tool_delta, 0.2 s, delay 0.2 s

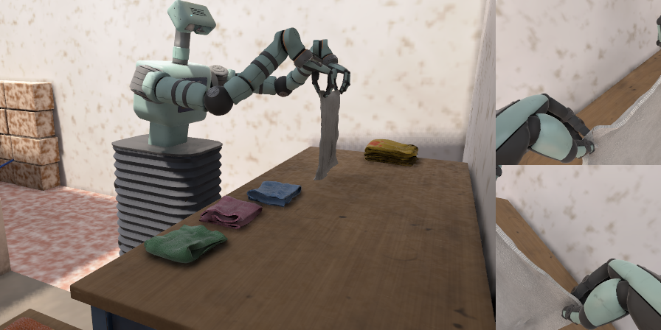R 246 95 1303, 15 99 1, 95 -14 -29, 2, tips 13 29 105, 17 44 105, 3 43 105. L 338 94 1497, -9 93 -36, -81 14 57, 3, tips 13 -30 105, 18 -47 105, 3 -44 106. Base. Camera 1214, 0 25 97, 100 -1 0

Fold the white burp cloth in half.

R500499504500500500498t500501500i500499500 L499501503500499500497t500497499i500501500m500501499 B500500500
